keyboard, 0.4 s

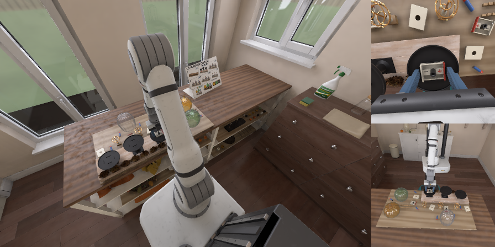R -179 668 501, 0 100 1, 85 0 52, 62. Base. Head -40 49. Camera 791, 0 76 65, 100 0 0

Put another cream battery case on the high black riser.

> d11 r25 w20 e2
